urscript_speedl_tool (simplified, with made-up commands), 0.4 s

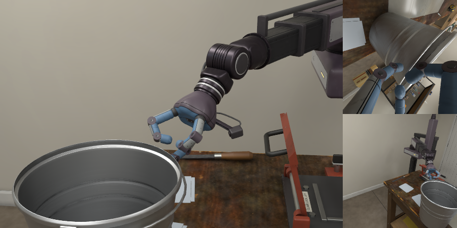R -19 423 815, -53 61 -59, -41 -79 -45, 10, tips 0 0 146, 16 10 108, -17 10 108. Camera 647, -1 38 93, 100 3 0

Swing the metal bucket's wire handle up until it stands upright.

speedl(in_tool([0.005, 0.033, 0.016, -0.09, 0.02, -0.01]), a=5)
rq_move(237)
set_thumb([0.000, 0.000, 0.000])
set_index([0.000, 0.000, 0.000])
set_middle([0.000, 0.000, 0.000])
